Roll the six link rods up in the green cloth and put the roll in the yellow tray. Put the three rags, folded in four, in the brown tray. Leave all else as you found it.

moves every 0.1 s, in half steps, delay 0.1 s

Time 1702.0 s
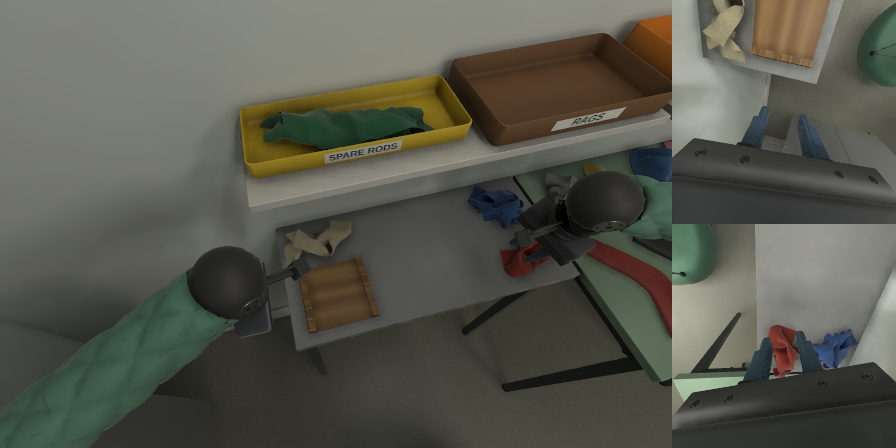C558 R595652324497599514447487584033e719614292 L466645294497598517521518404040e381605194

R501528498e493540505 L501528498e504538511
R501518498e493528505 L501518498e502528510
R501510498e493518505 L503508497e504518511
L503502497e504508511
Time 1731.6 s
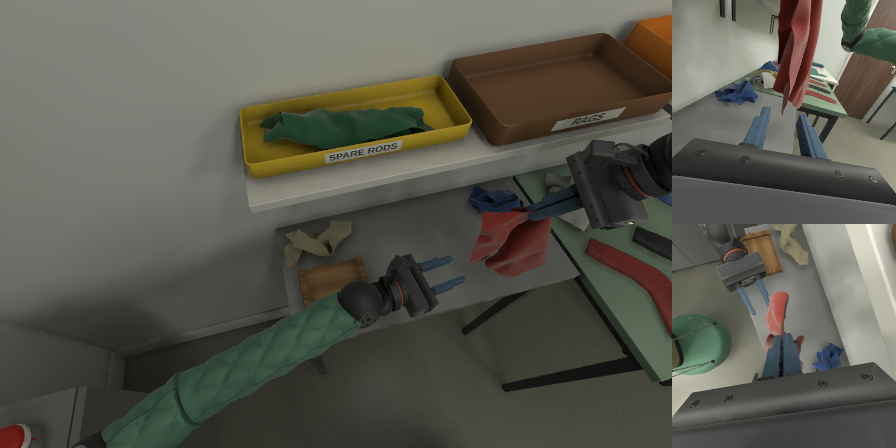C558 R581612323455587517490476597002e721609290 L563653316593510536536500407035e405656233

L538506511
L535506512e527502536
L528502508
L522500506
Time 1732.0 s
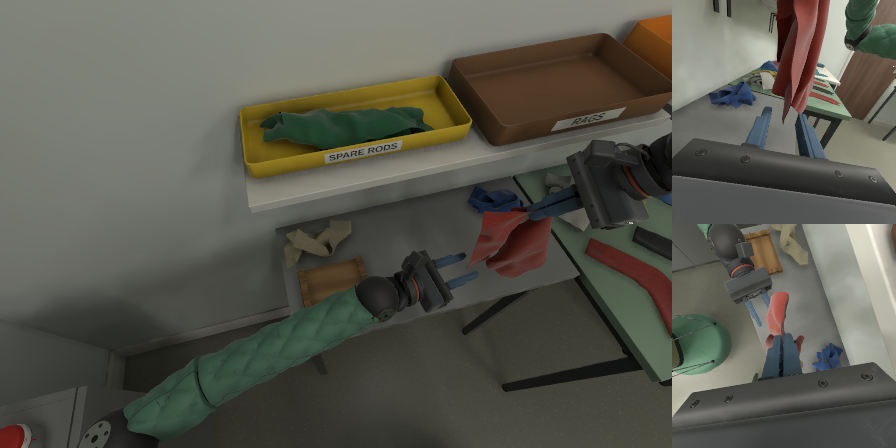C558 R581612323455587517490476597002e721609290 L570655319593510536536501407034e409656240

L513500500
hold
L501496496
hold
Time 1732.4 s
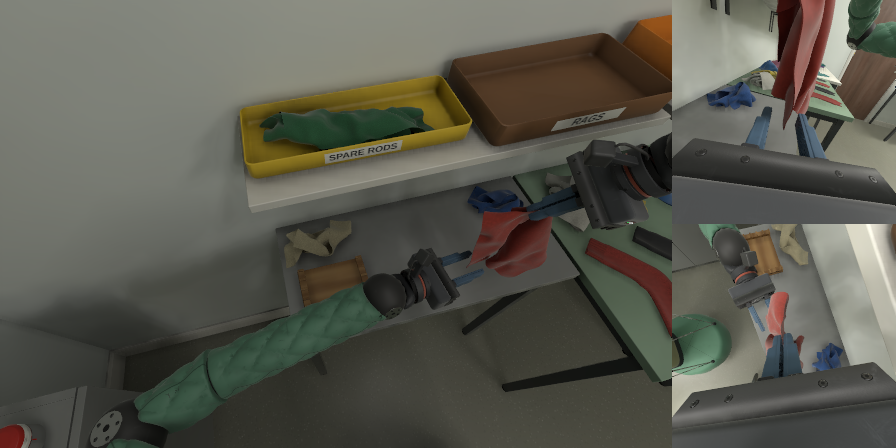C558 R581612323455587517490476597002e721609290 L572655320593510536536501407034e411657241

L501496496500500500490
hold
hold
hold
L501496496500500500490
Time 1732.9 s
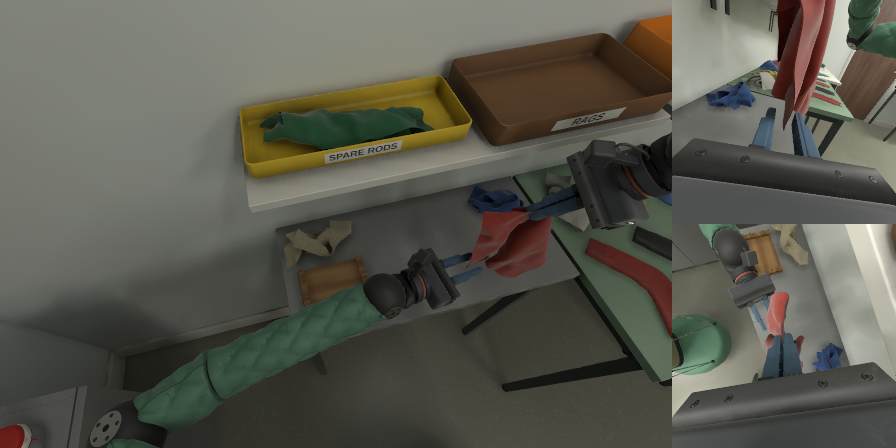C558 R581612323455587517490476597002e721609290 L572655320593510536536500407024e411657241

hold
hold
L501496496500498500493
hold
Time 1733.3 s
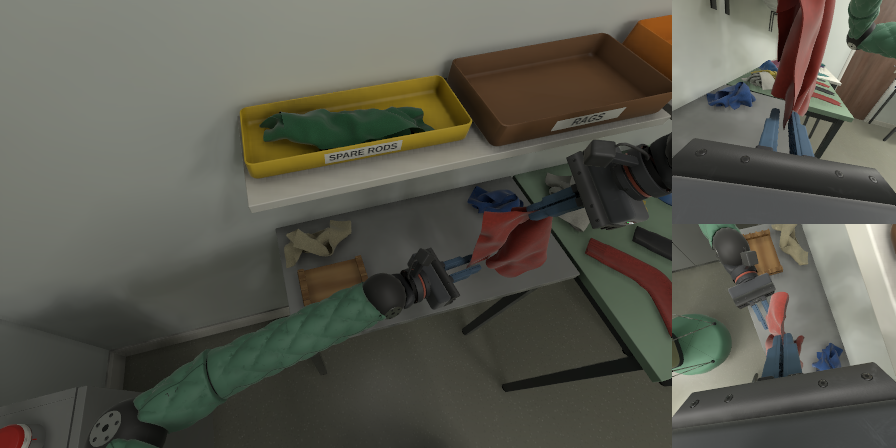C558 R581612323455587517490476597002e721609290 L572655320593510536536500407005e411657241

L501496496500500500497
hold
L501496496500500500505
hold
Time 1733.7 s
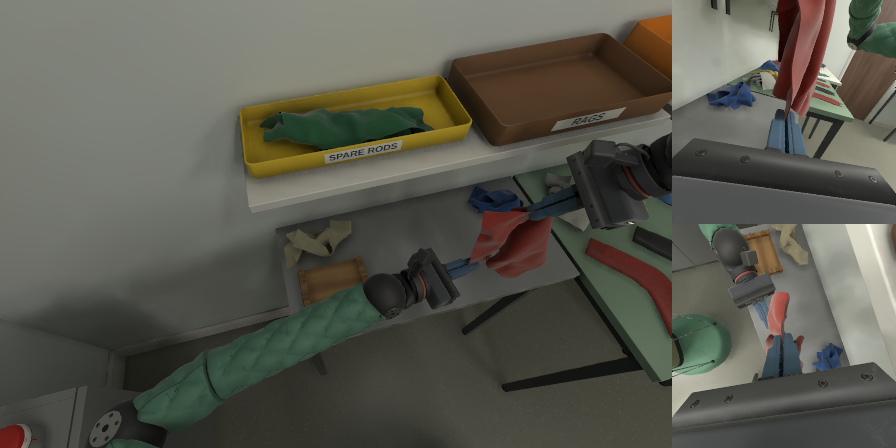C558 R581612323455587517490476597002e721609290 L572655320593510536536500407002e411657241

hold
L501496496500500500495
hold
hold
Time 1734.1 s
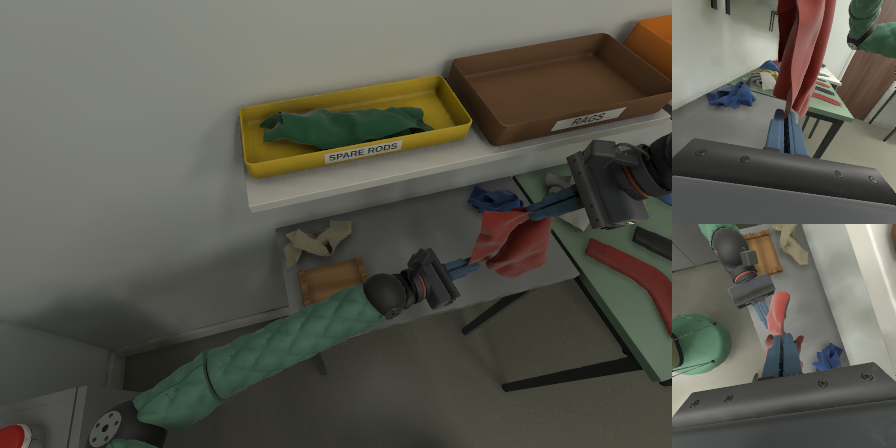C558 R581612323455587517490476597002e721609290 L572655320593510536536500407004e411657241

hold
hold
hold
hold
hold
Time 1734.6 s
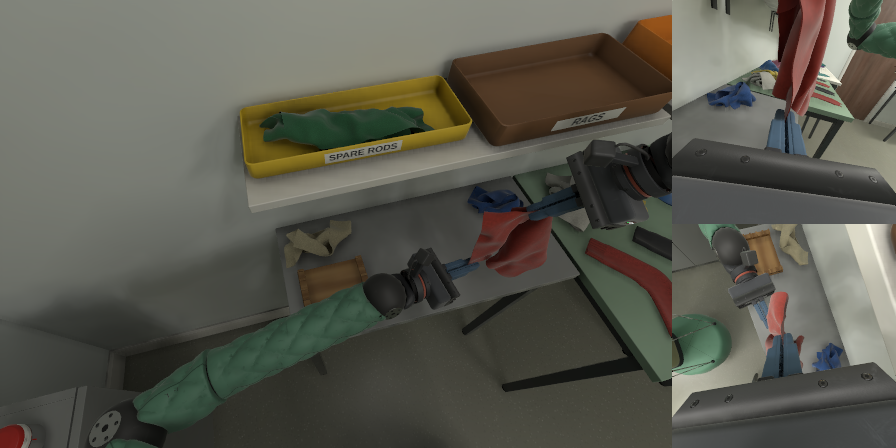C558 R581612323455587517490476597002e721609290 L572655320593510536536500407002e411657241

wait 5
L502496494
hold
hold
hold
R500502497499500502500 L487488494499500504500
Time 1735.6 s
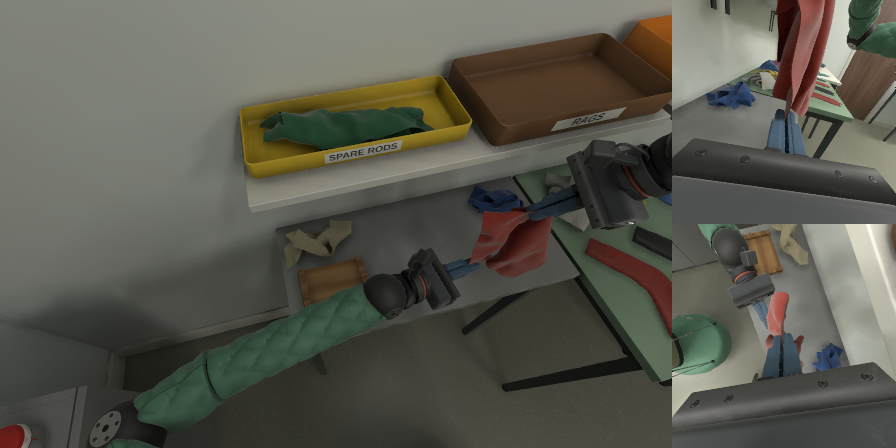C558 R581612323455587517490476597002e721609290 L572655320593510536536500407002e411657241

R500506497498500506500 L472478489498498511500
R498510496496498510500 L459470486496498517500
R498512496496498510500 L455466485494500519500
R500516497495498512500 L449462485493500520500
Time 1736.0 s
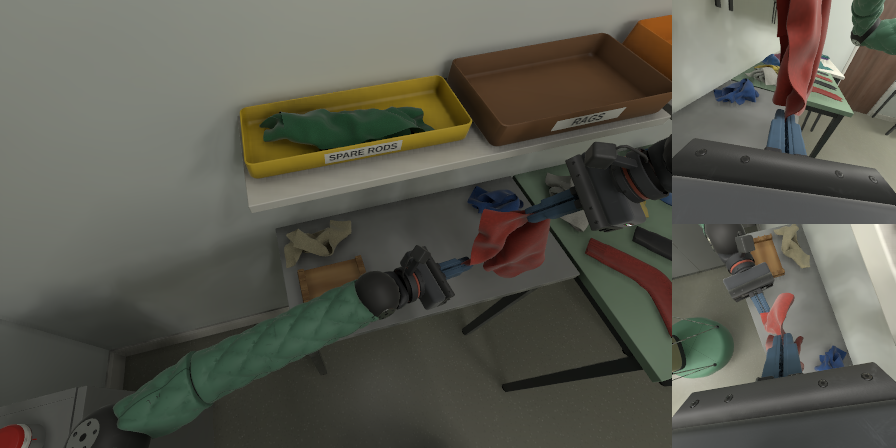C558 R581614322450586515490478597002e723611289 L566651318591519536537501407002e407651239

R500518500494500513500 L446460485494500522500
R500518500494500513500 L446458485495498524500
R498520499494498513500 L451458487495498524500
R497520497495498515500 L457456489493500523500
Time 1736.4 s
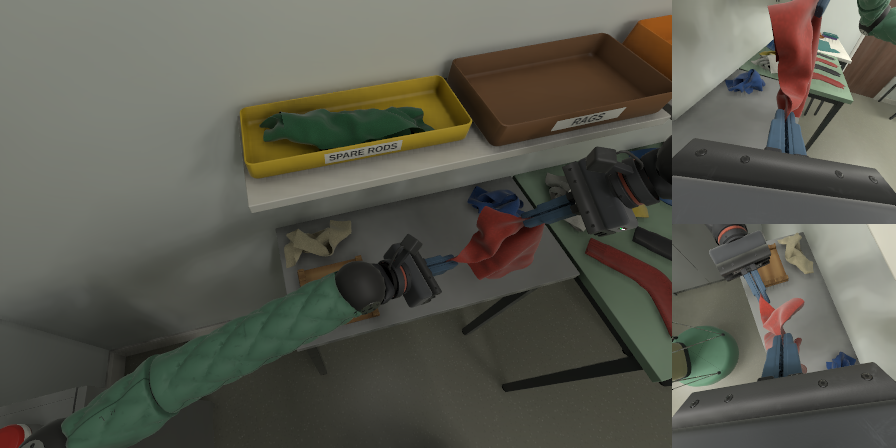C558 R581618323443581511491481598002e726615285 L555643316587535536537503407002e400638234

R497520497495498515500 L467456490493500523500
R493522496495498515500 L475452492495500524500
R485526495494498516500 L481448494496500526500
R477532493496500517500 L484442497496502526500e507438522
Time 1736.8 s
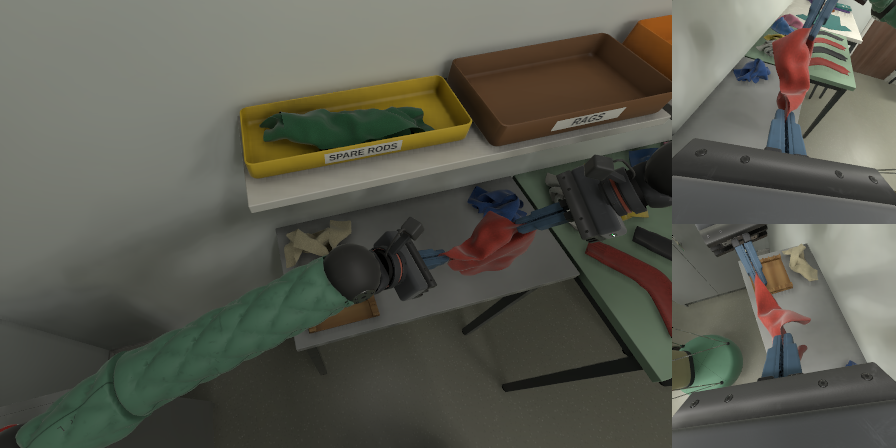C558 R580624322434574506492484598002e730622281 L548633314578552534537506407002e397623234

R470534492496500520500 L484438497496502526500e510430525
R464534490494498522500e494532500 L484436497496500526500
R459536489493498520500 L485434495496500526500
R458534487494498519500 L487432497497502524500
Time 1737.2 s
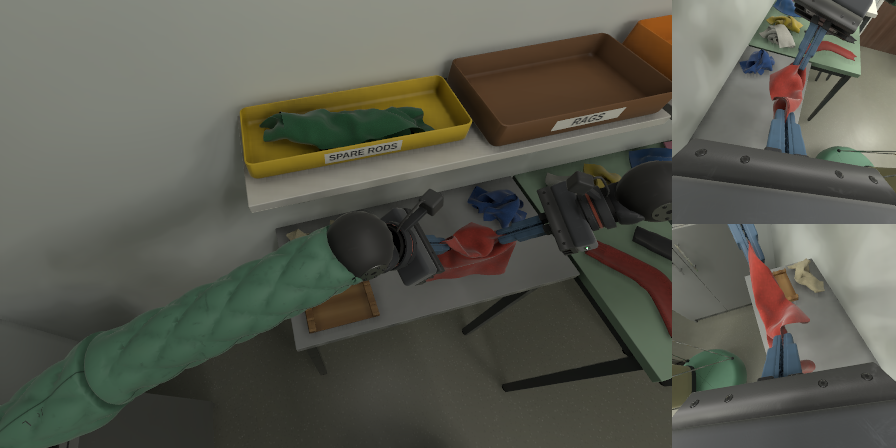C558 R574631321425566503493487599002e730627280 L546622314569565532535509407002e399611237

R458536487496500517500 L487438497497502524500
R461530490496500517500 L486440498499500523500
R468524491498500514500 L490448496499500520500
R475516492499500510500 L493456496500502516500
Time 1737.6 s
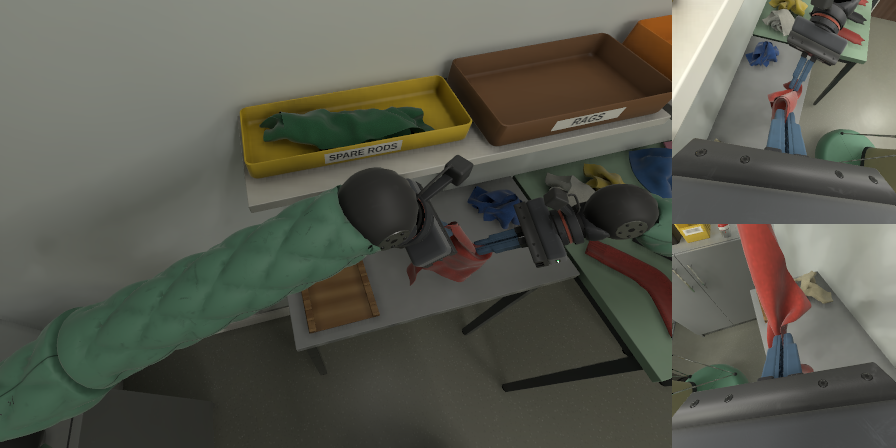C558 R566639319417556500493490599002e728634281 L543610314557576530532513406002e403598241

R482510493498500506513 L493466496500502513500
L494480498
R497502497
hold
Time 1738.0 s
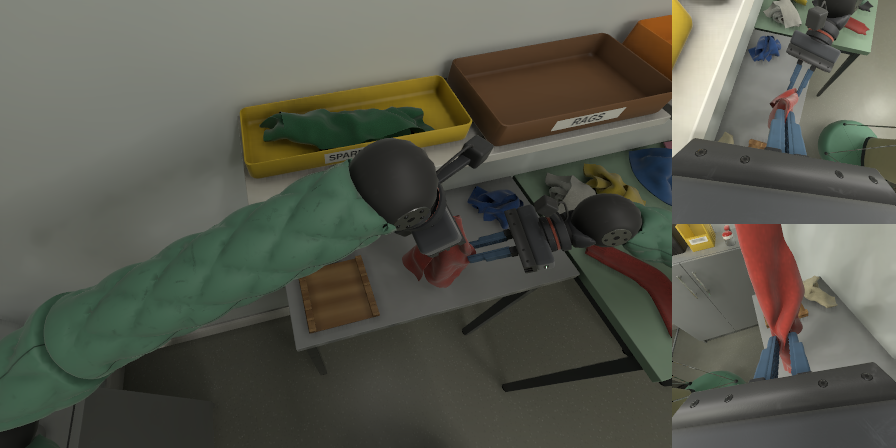C558 R563641319415552500494491599015e727637282 L542604314552580529530515406002e405592243

R498496499500500500515
hold
R501498498
R510500498500498500500
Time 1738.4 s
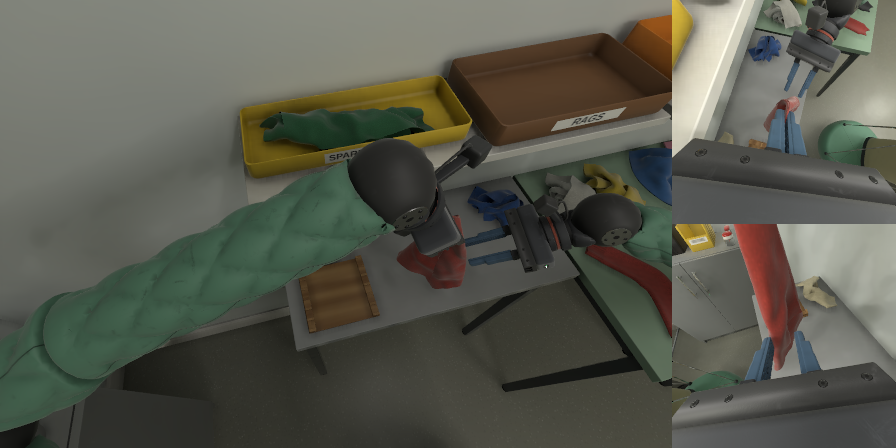C558 R563641319415552499494491599030e727637281 L542605314552580529531514406002e405592243

R524502497500496500505 L498496496
R543504500498496499500
R558506500497494497500
R567508499496494499500e538494456
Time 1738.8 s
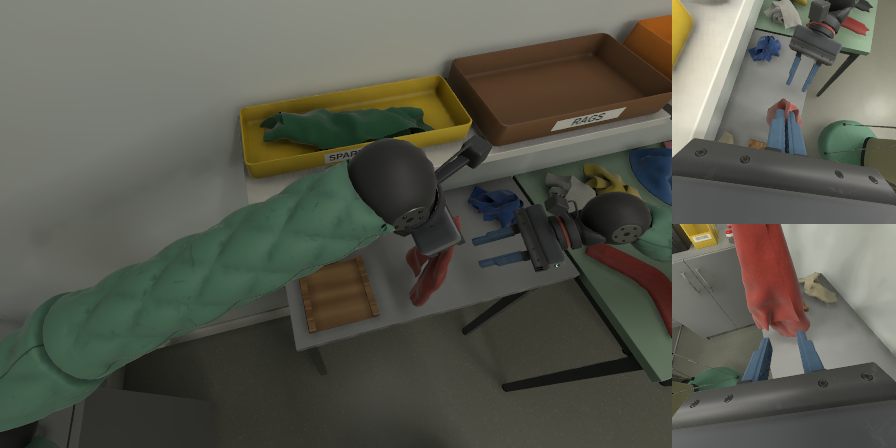C558 R569642319415553497491492599035e731637278 L542604314552580529531514406002e405592243

R567510499496492499505e538492456
R555508500
R541506501497496500500
R523500501
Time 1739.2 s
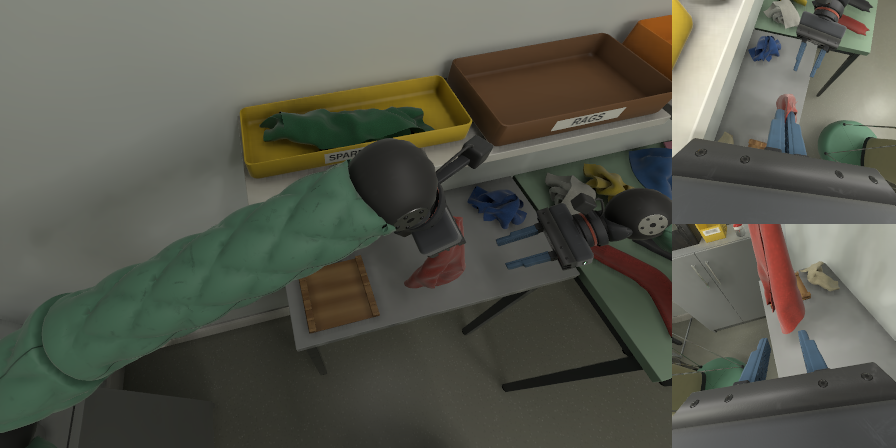C558 R582644319416553492487494599040e739635268 L542604314552580529531515406002e405592243

R507498498
hold
hold
hold
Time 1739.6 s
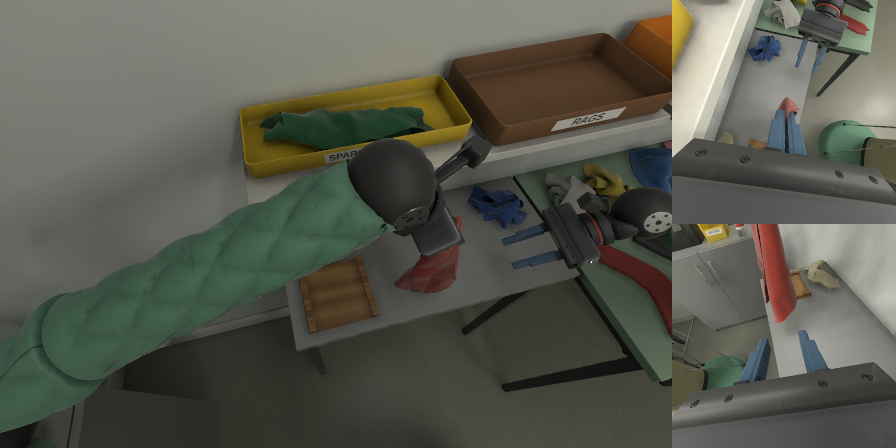C558 R585644320415553491486495599040e741635266 L542604314552580529531514406002e405592243

hold
L498498499
hold
hold
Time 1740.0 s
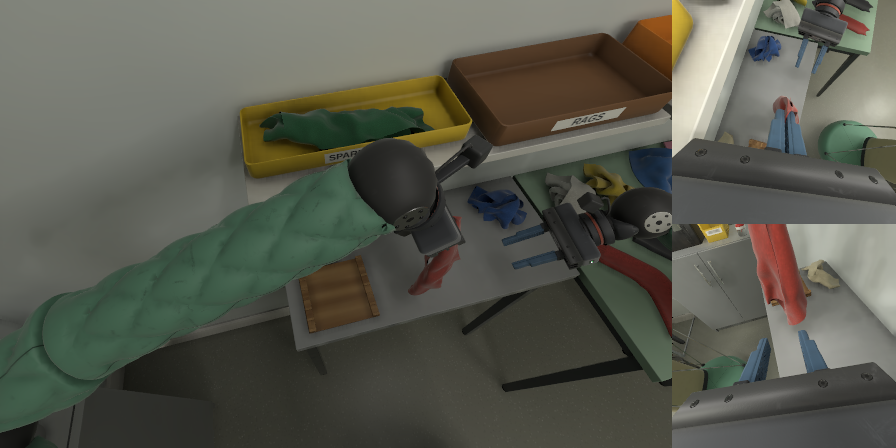C558 R585644320415553491486495599040e741635266 L542605314552580529531514406002e405592243

L497496497
R498496499
hold
hold
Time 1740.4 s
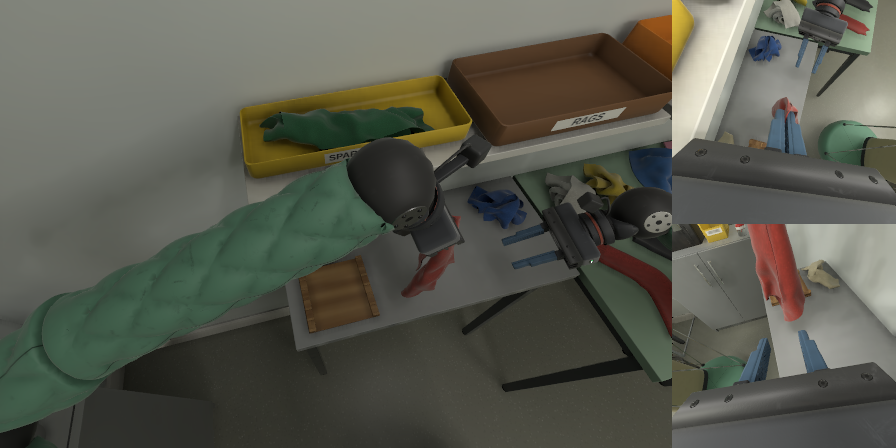C558 R585644320415553491486495599040e741635266 L542604314552580529531514406002e405592243

hold
hold
hold
hold
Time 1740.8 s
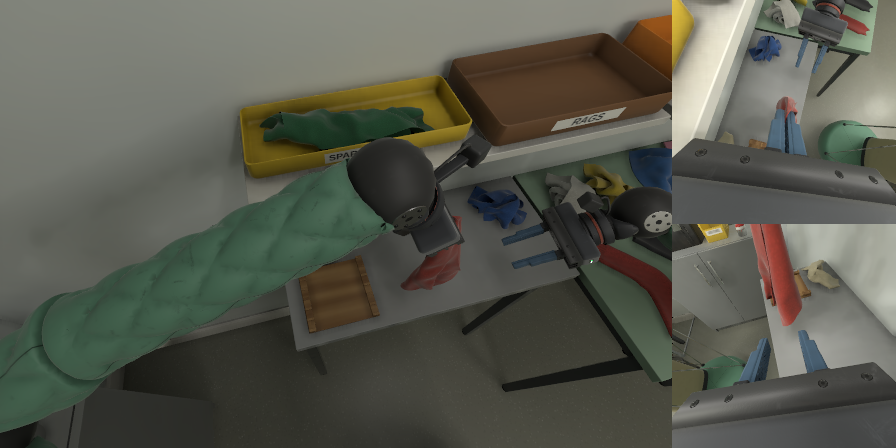C558 R585644320415553491486495599040e741635266 L542604314552580529531514406002e405592243

hold
hold
hold
hold
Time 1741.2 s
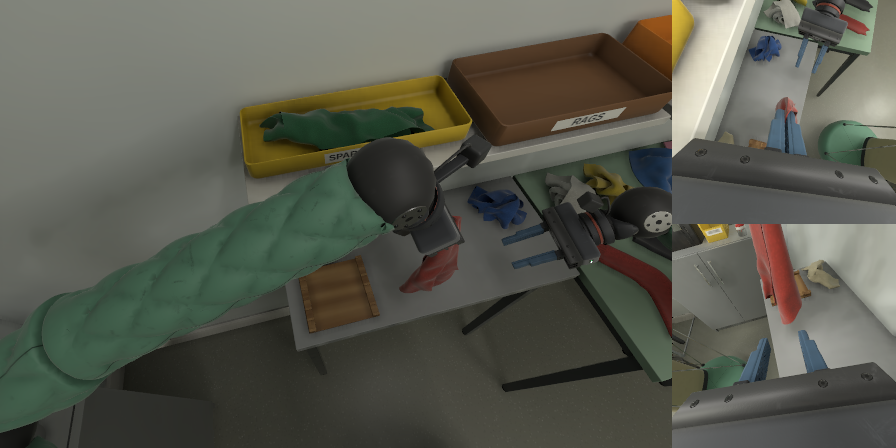C558 R585644320415553491486495599040e741635266 L542604314552580529531514406002e405592243

hold
hold
hold
hold
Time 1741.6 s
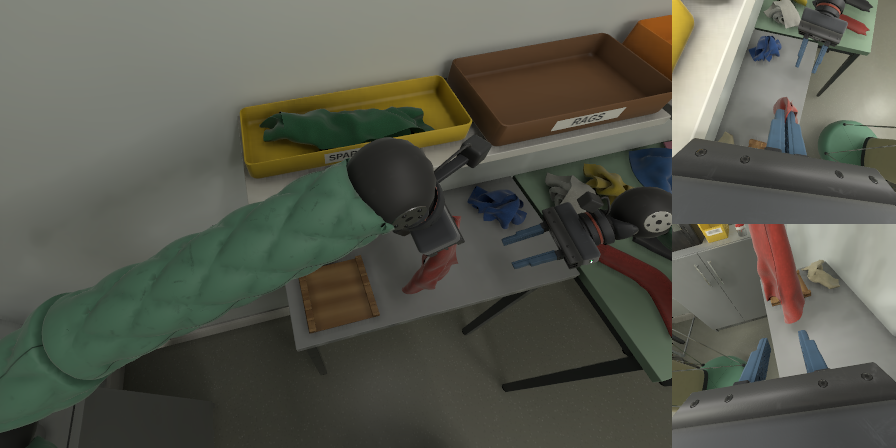C558 R585644320415553491486495599040e741635266 L542604314552580529531514406002e405592243

hold
hold
hold
hold
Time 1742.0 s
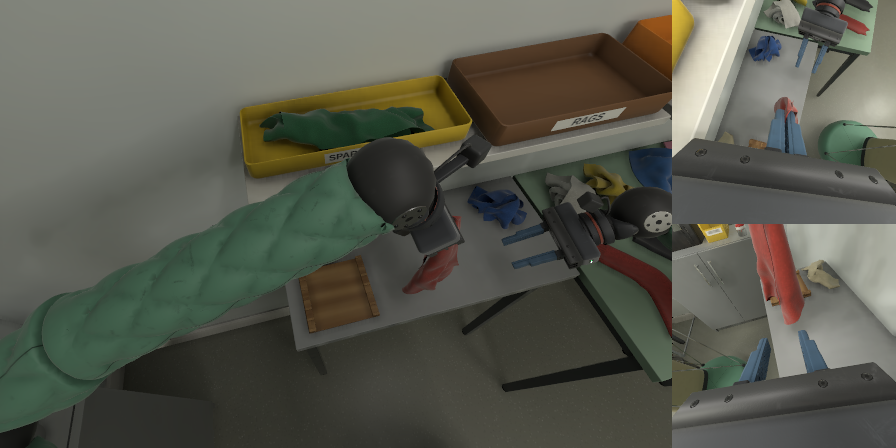C558 R585644320415553491486495599040e741635266 L542604314552580529531514406002e405592243

hold
hold
hold
hold
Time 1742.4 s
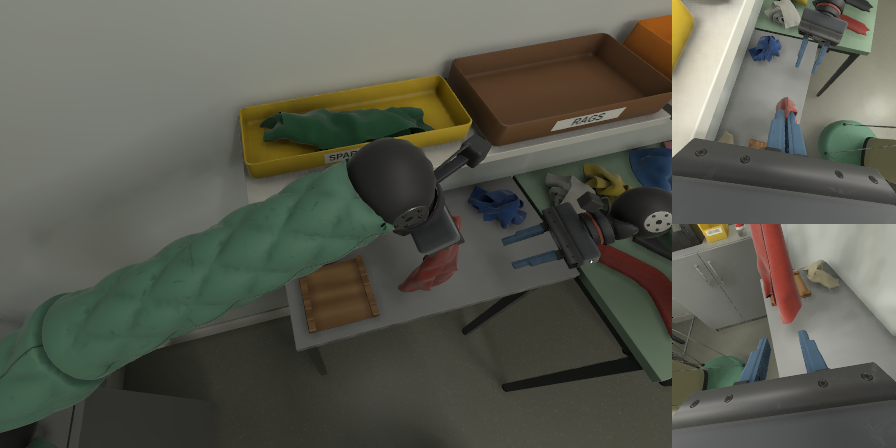C558 R585644320415553491486495599040e741635266 L542604314552580529531514406002e405592243

hold
hold
hold
hold
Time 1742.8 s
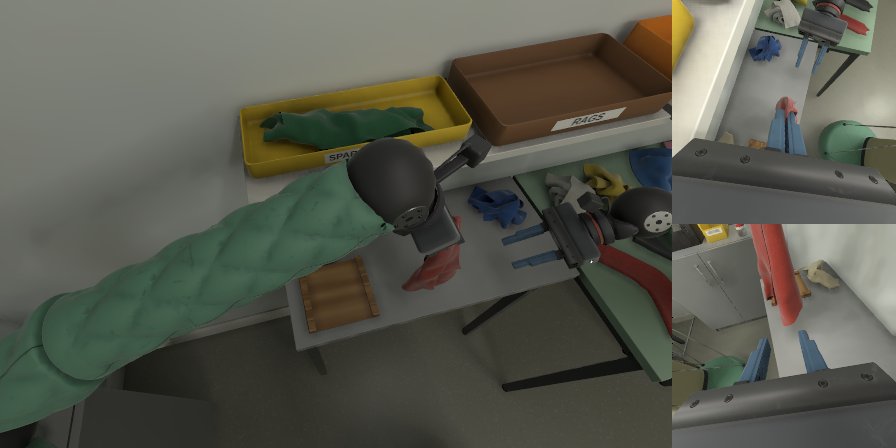C558 R585644320415553491486495599040e741635266 L542604314552580529531514406002e405592243

hold
hold
hold
hold
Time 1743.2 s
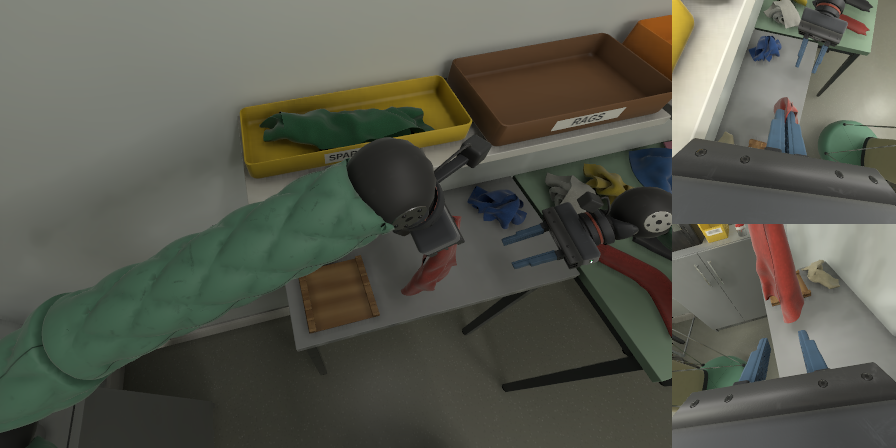C558 R585644320415553491486495599040e741635266 L542604314552580529531514406002e405592243

hold
hold
hold
hold
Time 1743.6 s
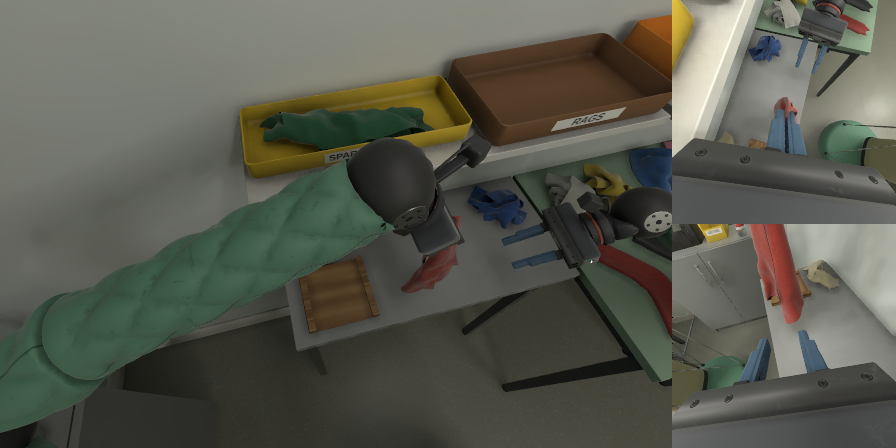C558 R585644320415553491486495599040e741635266 L542604314552580529531514406002e405592243

hold
hold
hold
hold
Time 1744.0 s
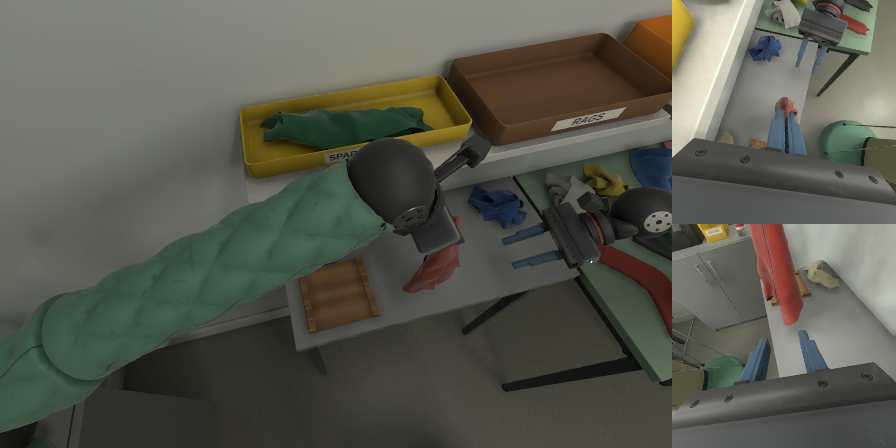C558 R585644320415553491486495599040e741635266 L542604314552580529531514406002e405592243

hold
hold
hold
hold
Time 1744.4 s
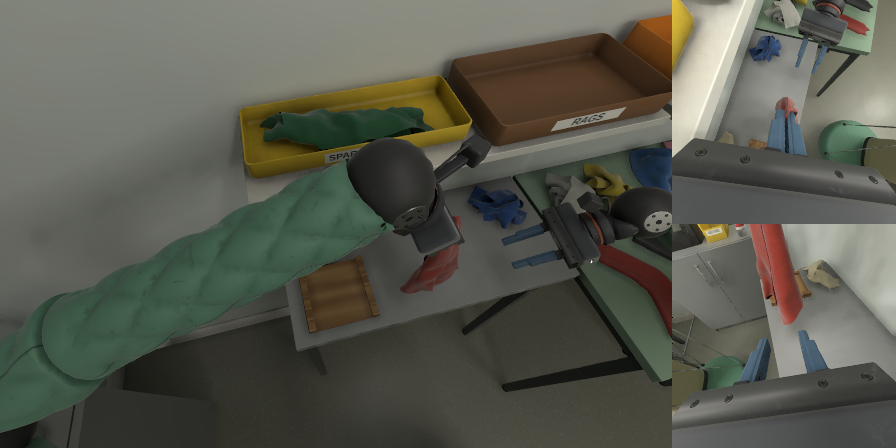C558 R585644320415553491486495599040e741635266 L542604314552580529531514406002e405592243

hold
hold
hold
hold
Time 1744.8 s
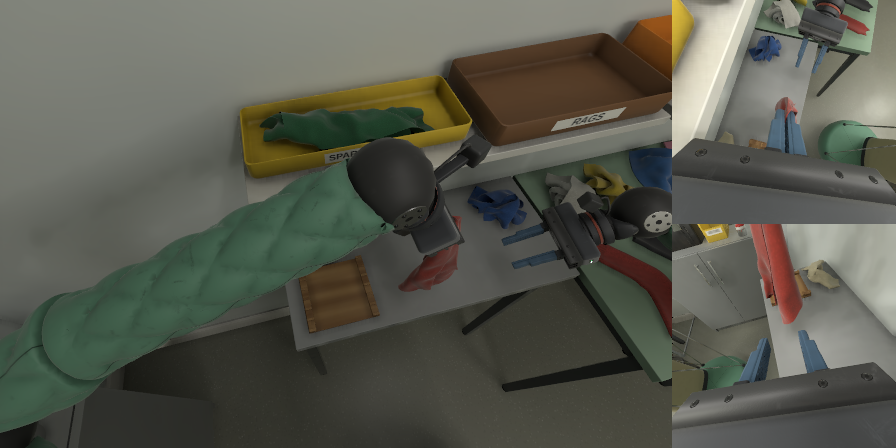C558 R585644320415553491486495599040e741635266 L542604314552580529531514406002e405592243

hold
hold
hold
hold
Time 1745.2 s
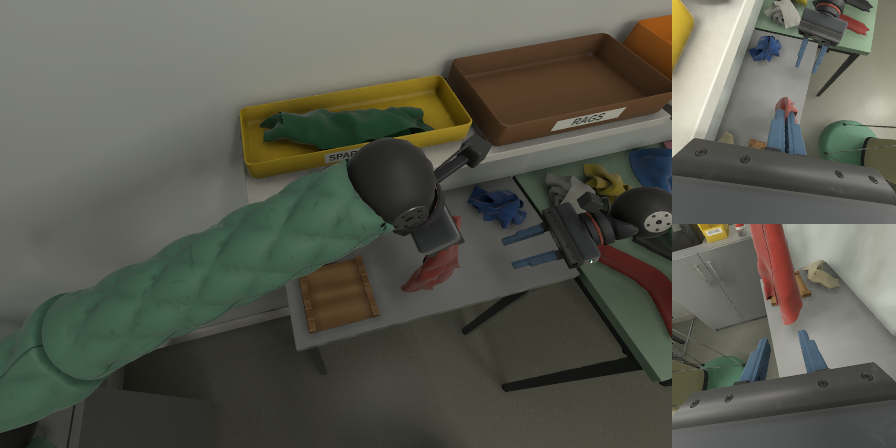C558 R585644320415553491486495599040e741635266 L542604314552580529531514406002e405592243

hold
hold
hold
hold
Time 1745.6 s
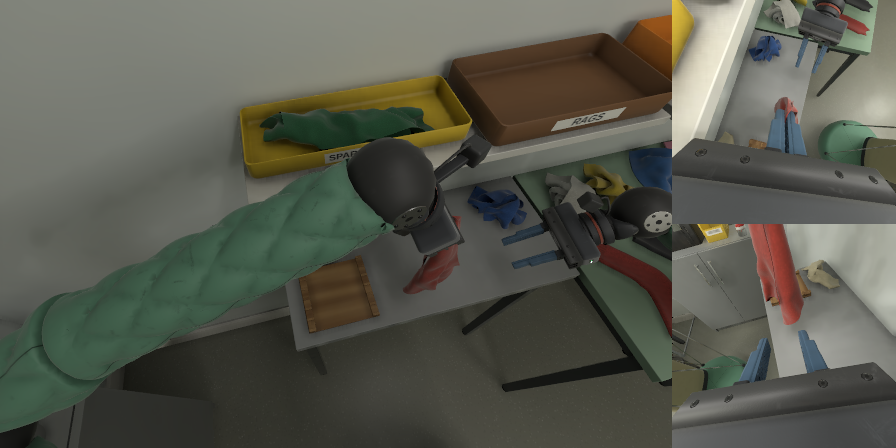C558 R585644320415553491486495599040e741635266 L542604314552580529531514406002e405592243

hold
hold
hold
hold
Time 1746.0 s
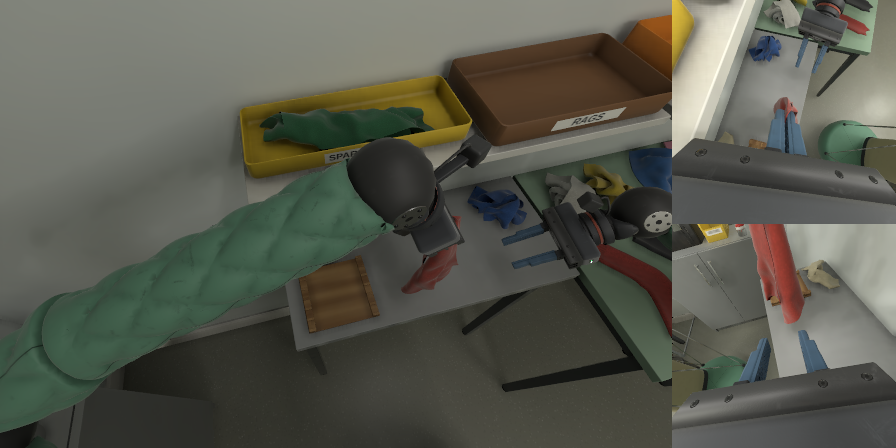C558 R585644320415553491486495599040e741635266 L542604314552580529531514406002e405592243

hold
hold
hold
hold
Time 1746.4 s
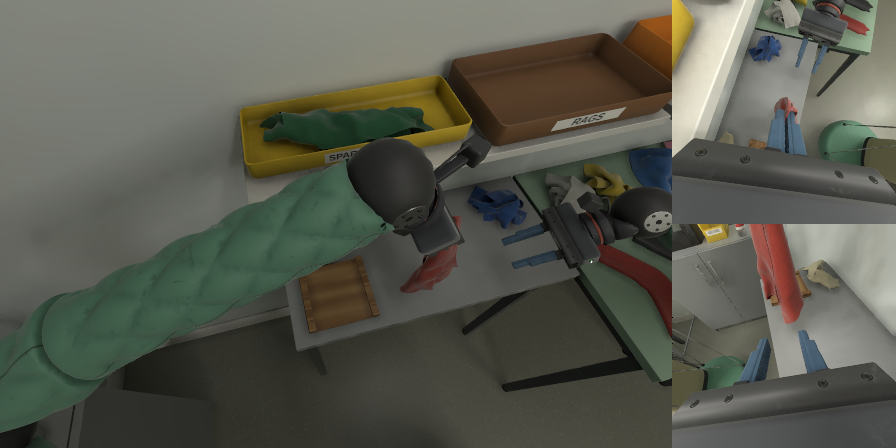C558 R585644320415553491486495599040e741635266 L542604314552580529531514406002e405592243

hold
hold
hold
hold
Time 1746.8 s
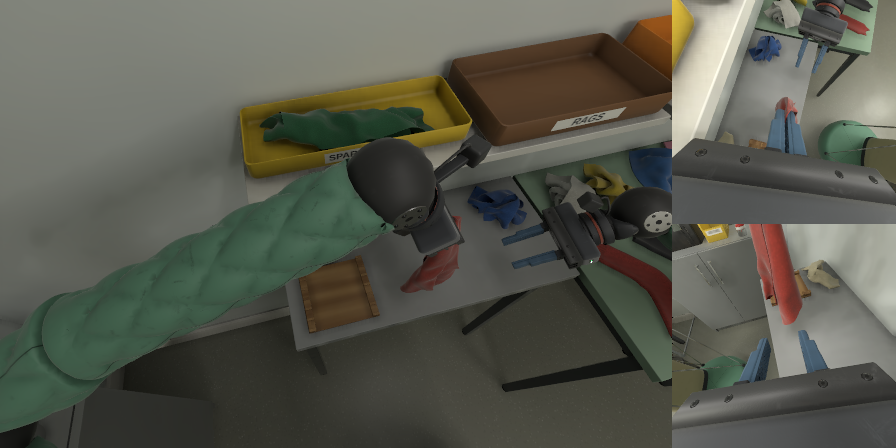C558 R585644320415553491486495599040e741635266 L542604314552580529531514406002e405592243

hold
hold
hold
hold
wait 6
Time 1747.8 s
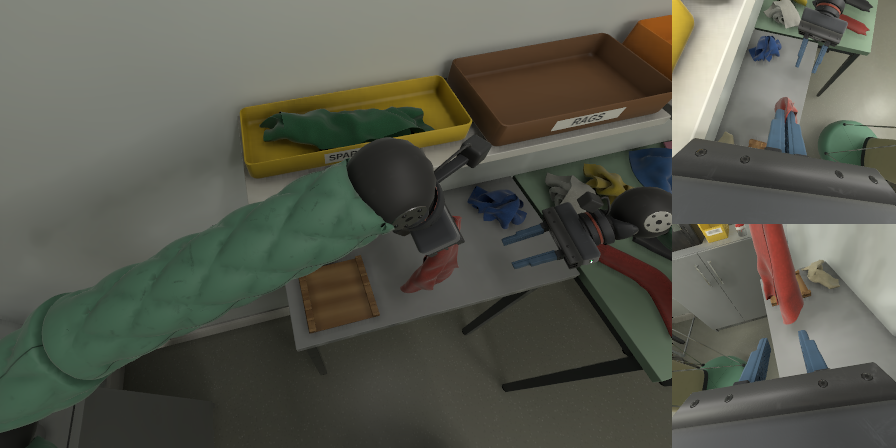C558 R585644320415553491486495599040e741635266 L542604314552580529531514406002e405592243

hold
hold
hold
hold
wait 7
